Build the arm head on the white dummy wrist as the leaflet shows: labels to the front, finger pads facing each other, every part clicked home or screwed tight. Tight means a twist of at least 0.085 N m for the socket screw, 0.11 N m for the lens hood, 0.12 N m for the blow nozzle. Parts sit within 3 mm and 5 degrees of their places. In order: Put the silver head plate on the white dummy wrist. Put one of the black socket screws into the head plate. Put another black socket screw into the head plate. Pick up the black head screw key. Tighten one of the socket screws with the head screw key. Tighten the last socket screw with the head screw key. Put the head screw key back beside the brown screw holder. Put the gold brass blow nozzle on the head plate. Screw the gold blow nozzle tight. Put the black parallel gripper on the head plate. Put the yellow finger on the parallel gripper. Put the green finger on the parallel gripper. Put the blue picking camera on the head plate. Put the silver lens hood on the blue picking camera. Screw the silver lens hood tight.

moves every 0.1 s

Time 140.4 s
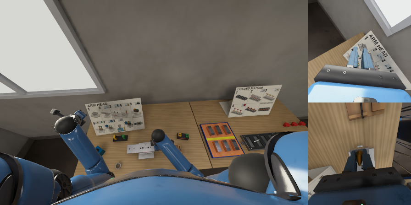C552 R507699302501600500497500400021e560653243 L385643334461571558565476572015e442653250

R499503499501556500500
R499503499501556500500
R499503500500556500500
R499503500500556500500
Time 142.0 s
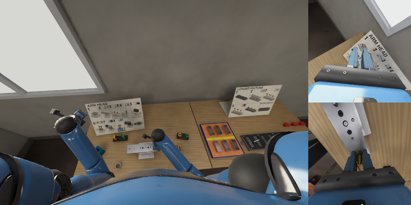C552 R506700302500600500525500597021e559653243 L385642334461571558565476572015e442653250

R500503500500552500512
R500503500500533500500
hold
hold
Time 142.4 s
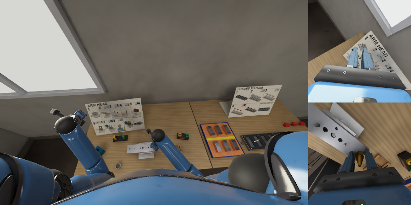C552 R506700302500600500560501580033e560653243 L385643334461571558565476572015e442653250

R500500500500497500500
R500499500500477500500
R500499500500454500500
R499500500500444500500
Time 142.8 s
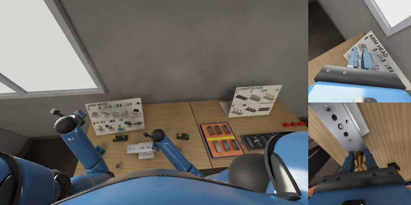C552 R506700302500600500529500596033e560653243 L385642334461571558565476572015e442653250

R500500499500443500500
R500500499500443500500
R500500500500442500500
R500500500500442500500
